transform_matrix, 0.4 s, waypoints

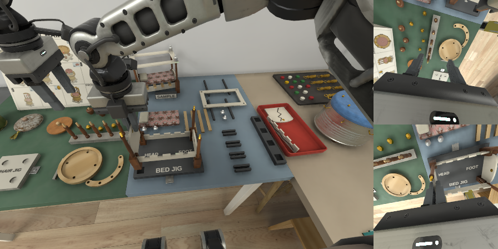R 393 106 138, 0 0 -100, -1 -100 0, 4. L 451 266 207, 0 0 -100, -100 1 0, 59. Base. Head -6 49. Camera 118 -9 444, 66 -7 -75, -11 -99 0
right matrix: 1.000 -0.008 0.004 0.393 -0.008 -1.000 0.001 0.106 0.004 -0.001 -1.000 0.138; gripper: 0.004
left matrix: -0.008 -1.000 -0.001 0.451 -1.000 0.008 0.001 0.266 -0.001 0.001 -1.000 0.207; gripper: 0.059
base: 0.000 0.000 0.000
head: -0.112 0.851

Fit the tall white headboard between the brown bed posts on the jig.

right matrix: 1.000 -0.008 0.003 0.392 -0.008 -1.000 0.001 0.106 0.003 -0.001 -1.000 0.136; gripper: 0.000
